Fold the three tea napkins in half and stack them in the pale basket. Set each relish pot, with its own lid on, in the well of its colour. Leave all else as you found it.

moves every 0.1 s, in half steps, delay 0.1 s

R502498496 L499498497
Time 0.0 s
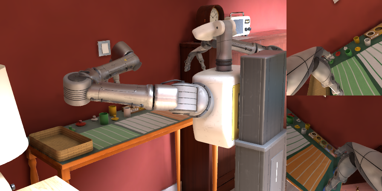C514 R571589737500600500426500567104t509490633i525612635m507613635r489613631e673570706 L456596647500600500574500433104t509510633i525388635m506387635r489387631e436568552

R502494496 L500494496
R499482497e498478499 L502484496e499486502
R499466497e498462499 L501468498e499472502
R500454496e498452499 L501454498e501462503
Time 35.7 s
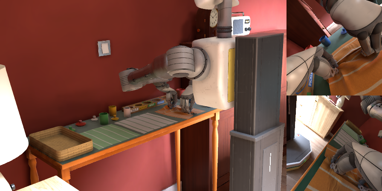C514 R560646722500600500427500432000t518549632i524563634m505555635r488557631e663595733 L536646747499600501426500432000t518453633i525438634m508444635r489445632e481583653

R499506497t503529484 Lt504468483
Rt503529484 Lt504468483
Rt503529484 L500502496t504468483
Rt503529484 Lt504468483
Rt503529484 Lt504468483
Rt503529484 Lt504468483
Rt503529484 Lt504468483
R501504498t503529484 Lt504468483
R501502498t503529484 L499500497t504468483
R499498497t503529484 L499496497t504468483
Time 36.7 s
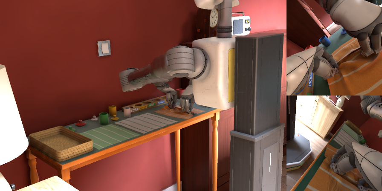C514 R560646722500600500427500432000t518549632i524563634m505555635r488556631e663595733 L536646747499600500426500432000t518453633i525439634m509444635r489446632e481583653

R500494496t503528484 L499492497t504468483
R500488496t503528484 L499486497t504467483
R500484496t503528484 L500482496t504468483
R501480498t503528485 L502480496t504467483
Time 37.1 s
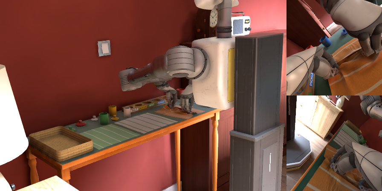C514 R560645722500600500427500432000t519550632i524563634m505553634r488556631e663595733 L536645747499600500426500432000t518453633i525439634m509444636r489446632e480582653

R501480498t503528485 L502478496t504467483m497513494
R501478498t503528484 L501476498t504467483i497515494
R499476497t503528484i499485494 L499476497t504467482m496514493
R499474497t503528484 L499474497t504467482r500501500
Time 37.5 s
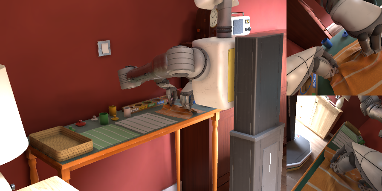C514 R560641722500600500427500432000t519550632i524563634m505554634r488556631e663593734 L536640747499600500426500432000t518453634i524439634m509444636r489446632e479580653

R499472497t503528484 L499472497t504467482i498516493
R499472497t503528484 L499470497t504468482
R499470497t503528484 L501470498t504468482
R499468497t503528484 L501468498t504468482
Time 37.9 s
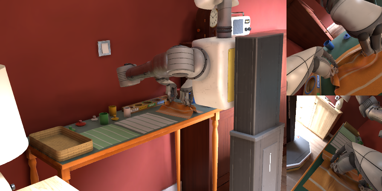C514 R560635722500600500427500432000t519550632i525563634m505554634r488556631e663590735 L536635747499600500426500432000t518452633i524438634m503450634r489448631e478577653

R499466497500502500500t503528484 L502466496t504468482
R500464496t503528484 L499464497t504468482
R500462496t503528484 L501462498500502500500t504468482
R499460497498500499500t503528484 L501460498t504468482
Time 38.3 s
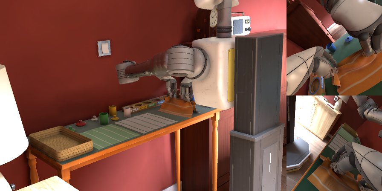C514 R560628722500600500426500433000t519550632i525563634m505554634r488556631e663586737 L536628748499600500426500432000t518452633i524438634m503450634r489448631e477573653

R499458497t503528484 L501458498t504468482
R499460497t503528484 L499460497t504468482e499474506
R499464497500502500500t503528484 L499464497t504468482e500478504
R500472496t503528484 L499472497499502497500t504468482e501484503
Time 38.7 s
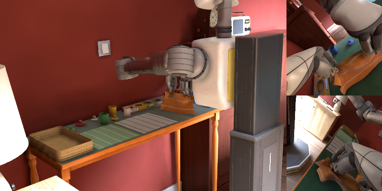C514 R560619722500600499426500433000t519550632i525563634m505554634r488556631e662581739 L536619748499600500426500433000t518452633i524438634m503450634r489448631e476568654

R500480496t503528484 L501478498t504468482
R499486497t503528484 L501484498500500500500t504468482
Rt503528484 Lt504468482
R499496497t503528484 Lt504468482
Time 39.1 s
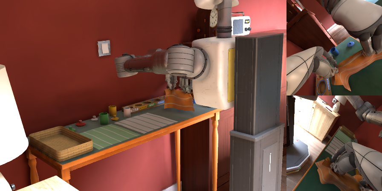C514 R560616722500600499425500433000t519550632i525563634m505554634r488556631e662579739 L536616748500600500425500433000t518452633i524438634m503450634r489448631e476565654

Rt503528484 Lt504468482
Rt503528484 Lt504468482
Rt503528484 Lt504468482
Rt503528484 Lt504468482
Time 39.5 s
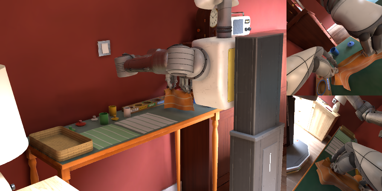C514 R560616722500600499425500433000t519550632i525563634m505554634r488556631e662579740 L536616748500600500426500433000t518452633i524438634m503450634r489448631e476565654

Rt503528484 Lt504468482
Rt503528484 Lt504468482
Rt503528484 Lt504468482
Rt503528484 Lt504468482
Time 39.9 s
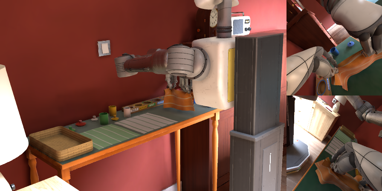C514 R560616722500600499425500433000t519550632i525563634m505554634r488556631e662579740 L536616748500600500426500433000t518452633i524438634m503450634r489448631e476565654

Rt503528484 Lt504468482
Rt503528484 Lt504468482
Rt503528484 Lt504468482
Rt503528484 Lt504468482
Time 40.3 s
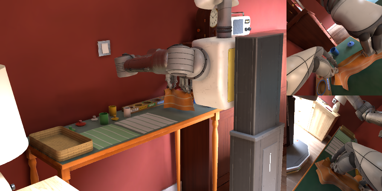C514 R560616722500600499425500433000t519550632i525563634m505554634r488556631e662579740 L536616748500600500426500433000t518452633i524438634m503450634r489448631e476565654

Rt503528484 Lt504468482
Rt503528484 Lt504468482
Rt503528484 Lt504468482 B500502500
Rt503528484 Lt504468482 B500510500
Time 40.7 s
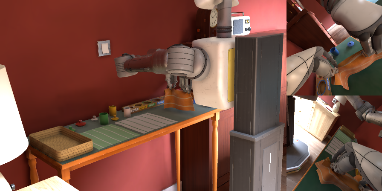C514 R560616722500600499425500433000t519550632i525563634m505554634r488556631e662579740 L536616748500600500426500433000t518452633i524438634m503450634r489448631e476565654

Rt503528484 Lt504468482 B500522500
Rt503528484 Lt504468482 B500535500
Rt503528484 Lt504468482 B500547500
Rt503528484 Lt504468482 B500556500
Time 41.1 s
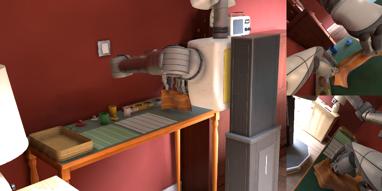C514 R552616715500600499425499433000t519550632i525563634m505554634r488556631e655579734 L528616741500600500426500433000t518452633i524438634m503450634r489448631e469565648

Rt503528484 Lt504468482 B500562500
Rt503528484 Lt504468482 B500564500
Rt503528484 Lt504468482 B500563500
Rt503528484 Lt504468482 B500560501
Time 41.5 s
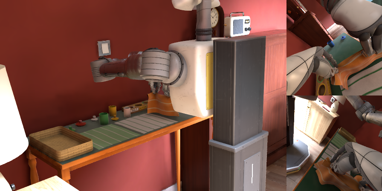C514 R532616696500600499425500433000t519550632i525563634m505554634r488556631e637579717 L508616723500600500426500433000t518452633i524438634m503450634r489448631e450565632

Rt503528484 Lt504468482 B500553501
Rt503528484 Lt504468482 B500545500
Rt503528484 Lt504468482 B500534500
Rt503528484 Lt504468482 B500521500
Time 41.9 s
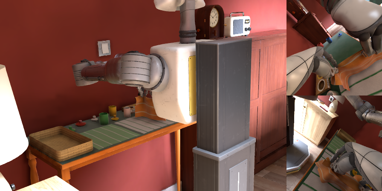C514 R515616682500600499425500433000t519550632i525563634m505554634r488556631e620579701 L492616708500600500426500433000t518452633i524438634m503450634r489448631e434565616

Rt503528484 Lt504468482 B500508500
Rt503528484 Lt504468482
Rt503528484 Lt504468482
Rt503528484 Lt504468482
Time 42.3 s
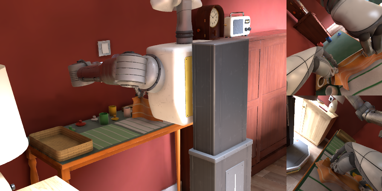C514 R513616680500600499425500433000t519550632i525563634m505554634r488556631e616579698 L490616706500600500426500433000t518452633i524438634m503450634r489448631e429565613

Rt503528484 Lt504468482
Rt503528484 Lt504468482
Rt503528484 Lt504468482
Rt503528484 Lt504468482
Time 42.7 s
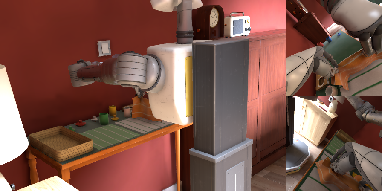C514 R513616680500600499425500433000t519550632i525563634m505554634r488556631e615579698 L489616706500600500426500433000t518452633i524438634m503450634r489448631e429565613

Rt503528484 Lt504468482
Rt503528484 Lt504468482
Rt503528484 Lt504468482
Rt503528484 Lt504468482
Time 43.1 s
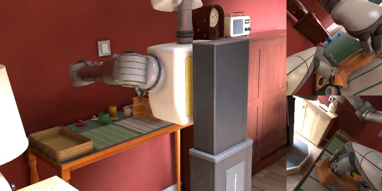C514 R513616680500600499425500433000t519550632i525563634m505554634r488556631e616579698 L490616706500600500426500433000t518452633i524438634m503450634r489448631e429565613

R495498493t503528484 L495496493t504468482
R487496487t503528484 L487496487t504468482
R473492478t503528484 L473494478t504468482
R462490469t503528484 L460490469t504468482
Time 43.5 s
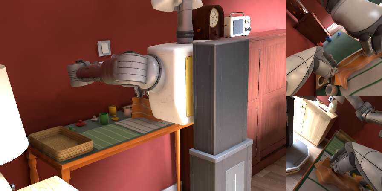C514 R511615678500600499425500433000t519550632i525563634m505554634r488556631e614580698 L488615705500600500426500433000t518452633i524438634m503450634r489448631e428565612

R450488461t503528484 L450488461t504468482
R444488456t503528484 L443488458t504468482
R440488454t503528484 L440488454t504468482
R440488454t503528484 L440490454t504468482
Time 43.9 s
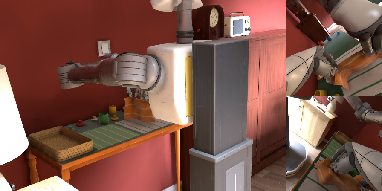C514 R500613671501600499425500433000t519550632i525563634m505554634r488556631e602584702 L477613697500600500426500433000t518452633i524438634m503450634r489448631e419565604

R440488454502500501500t503528484 L440490454t504468482e460494455
R441490452t503528484 L440492454t504468482e460492451
R439492451t503528484 L440492454t504468482
R439494451t503528484 L441492452t504468482
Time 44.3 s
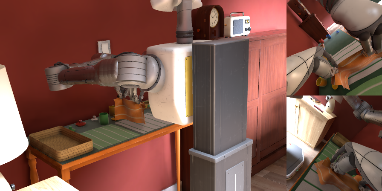C514 R488612661501600500425501433000t519550632i525563634m505554634r488556631e585587704 L464612687500600500426500433000t518452633i524438634m503450634r489448631e410564593

R440494454t503528484 L438494453t504468482
R440496454t503528484 L438496453t504468482
R441496452t503528484 L440496454t504468482
R441496452t503528484 L440498454t504468482
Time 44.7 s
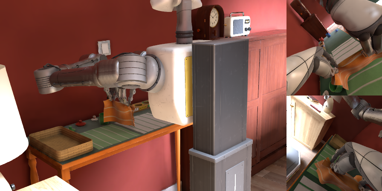C514 R474611651501600500425501433000t519550632i525563634m505554634r488556631e568590703 L451611678500600500426500433000t518452633i524438634m503450634r489448631e402564581

R441498452t503528484 L441500452t504468482e476492450
R440500454t503528484 L441500452t504468482e479496449
R440500454t503528484 L440500454t504468482e481496453
R441500452t503528484 L442500455t504468482
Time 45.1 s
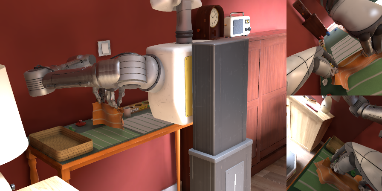C514 R461611642501600500426501433000t519550632i525563634m505554634r488556631e552591700 L438611668500600500426500433000t518452633i524438634m503450634r489448631e397563569

R443502453t503528484 L442500455t504468482
R442500455t503528484 L442502455t504468482
R443502453t503528484 L442504455t504468482
R443504453t503528484 L441504452t504468482
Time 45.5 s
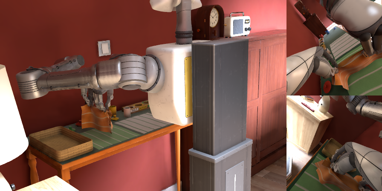C514 R448612632501600500426501433000t519550632i525563634m505554634r488556631e536592694 L425612658500600500426500433000t518452633i524438634m503450634r489448631e394562558

R447506458t503528484e445508463 L446504457t504468482
R454504463t503528484 L454502463t504468482
R465504471t503528484 L465504471t504468482
R476502481t503528484 L475502478t504468482
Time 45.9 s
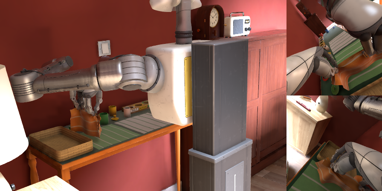C514 R437613623501600500426501433000t519550632i525563634m505554634r488556631e524592686 L414613649500600500426500433000t518452633i524438634m503450634r489448631e392562548

R486500488t503528484 L486500488t504468482
Rt503528484 L496498496t504468482
Rt503528484 Lt504468482
Rt503528484 Lt504468482
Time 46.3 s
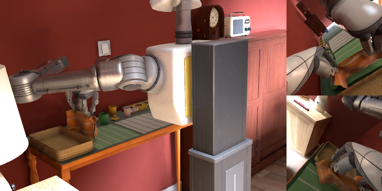C514 R434613621501600500425501433000t519550632i525563634m505554634r488556631e520592684 L410613647500600500426500433000t518452633i524438634m503450634r489448631e392562545

R503498499t503528484 Lt504468482
Rt503528484 L503498499t504468482
Rt503528484 Lt504468482
Rt503528484 L504498500t504468482
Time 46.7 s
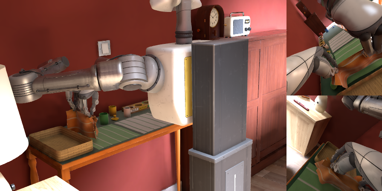C514 R434613621500600500425500433000t519550632i525563634m505554634r488556631e520592684 L410613647500600500426500433000t518452633i524438634m503450634r489448631e392562545

Rt503528484 Lt504468482
Rt503528484 Lt504468482
Rt503528484 Lt504468482
Rt503528484 Lt504468482
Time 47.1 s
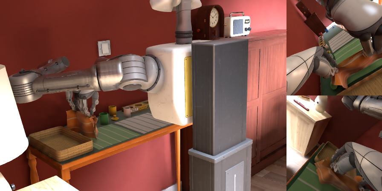C514 R434613621500600500425500433000t519550632i525563634m505554634r488556631e520592684 L411613647500600500426500433000t518452633i524438634m503450634r489448631e392562545

Rt503528484 Lt504468482
Rt503528484 Lt504468482
R503498499t503528484 Lt504468482
R498498495t503528484 L497500496t504468482
R494500490t503528484 L493502492t504468482
R487504487t503528484 L486504484t504468482
R482506482t503528484 L480506481t504468482e499500488
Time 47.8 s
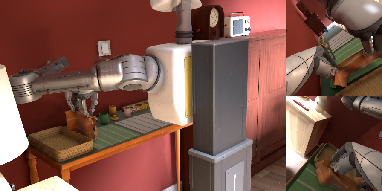C514 R433614619500600500425500433000t519550632i525563634m505554634r488556631e519592683 L409614646500600500426500433000t518452633i524438634m503450634r489448631e391563545

R478508478501500503500t503528484 L477508479500502500500t504468482e499498488
R477510479t503528484 L478510478t504468482
R478512478t503528484 L478512478t504468482
R478512478t503528484 L478512478t504468482
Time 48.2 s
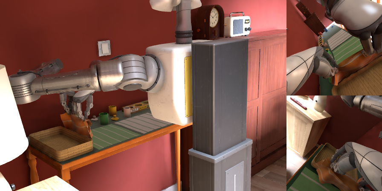C514 R427616615500600500425500433000t519550632i525563634m505554634r488556631e515592679 L404616641500600500425500434000t518452633i524438634m503450634r489448631e391562541

R478514478t503528484 L477512479t504468482
R479516480t503528484 L478516478t504468482
R480518478t503528484 L480518478t504468482
R480518478t503528484 L479518480t504468482
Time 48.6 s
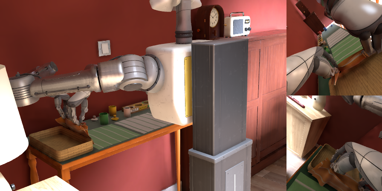C514 R422620610500600500426500433000t519550632i525563634m505554634r488556631e511593674 L398620637500600500425500434000t518452633i524438634m503450634r489448631e391564537

R481520479t503528484 L480520481t504468482
R480522481t503528484 L480522481t504468482
R481522479t503528484 L480520481t504468482
R480520481t503528484 L480520478t504468482
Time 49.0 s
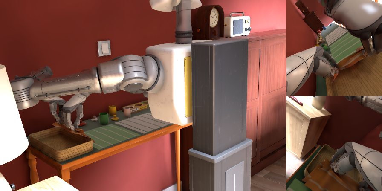C514 R417625606500600500426500433000t519550632i525563634m505554634r488556631e507595669 L394625633500600500425500434000t518452633i524438634m503450634r489448631e391566534

R480520478t503528484 L480520478t504468482
R480518478t503528484 L480520478t504468482
R480518478t503528484 L481520479t504468482
R482520482t503528484 L480518481t504468482e501504498
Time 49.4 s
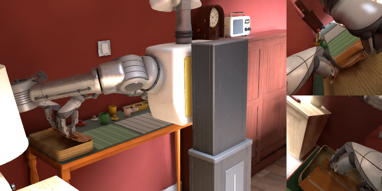C514 R412629601500600500425500433000t519550632i525563634m505554634r488556631e504596664 L389630628500600500425500434000t518452633i524438634m503450634r489448631e392567531

R484518483t503528484 L483516485t504468482
R487512487t503528484 L487512487t504468482
R492508489t503528484 L492510489t504468482
R495506493t503528484e492490498 L496506491t504468482
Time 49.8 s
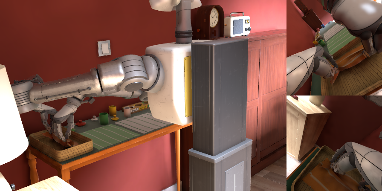C514 R408633598500600500426500433000t519550632i525563634m505554634r488556631e501596659 L385633625500600500425500434000t518452633i524438634m503450634r489448631e392568530

Rt503528484 Lt504468482
Rt503528484 Lt504468482
Rt503528484 Lt504468482
Rt503528484 Lt504468482
Rt503528484 Lt504468482
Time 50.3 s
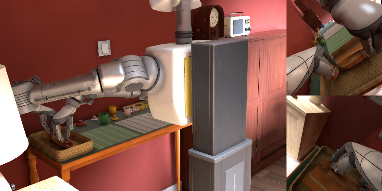C514 R407634597499600500425500433000t519550632i525563634m505554634r488556631e500595659 L384634624500600500425500434000t518452633i524438634m503450634r489448631e392569529

Rt503528484 Lt504468482
R504498500t503528484 Lt504468482
Rt503528484 Lt504468482
Rt503528484 Lt504468482
Rt503528484 Lt504468482
Rt503528484 Lt504468482
Rt503528484 Lt504468482
R503498499497500501500t503528484 L501498498t504468482
R501500498496500504500t503528484 L499500497t504468482
R499504497494500508500t503528484 L497504496t504468482
